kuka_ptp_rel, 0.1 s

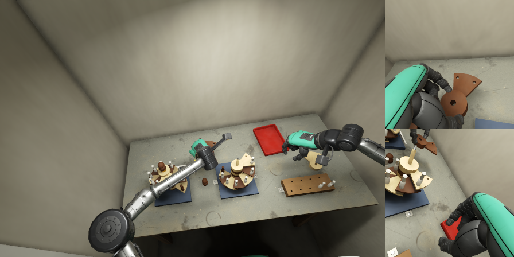R joints 88 69 -68 114 90 -67 9, 489 -201 1055, -3 4 -100, 80 60 0, 12, tips 15 28 124, 15 66 126, 6 43 73, -10 41 66, -21 40 59. L joints 110 41 -104 104 59 -70 106, 587 109 1007, 15 -27 -95, -87 -49 0, 28, tips 16 -17 124, 15 -75 126, 6 -45 63, -10 -42 57, -22 -42 51. Torso joints 259. Base. Camera 158 139 1741, 62 2 -79, -11 -99 -12

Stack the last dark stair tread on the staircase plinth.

R: PTP_REL {A1 -1.70, A2 3.43, A3 -0.04, A4 -0.07, A5 3.06, A6 1.57, A7 -5.79}
R: SET_little({little_x -0.3, little_y -1.1, little_z 1.0})
L: PTP_REL {A1 1.27, A2 -0.47, A3 1.27, A4 1.36, A5 2.20, A6 -0.39, A7 -2.04}
L: GRIP(12.4)
L: SET_index({index_x 0.1, index_y 1.5, index_z -1.1})
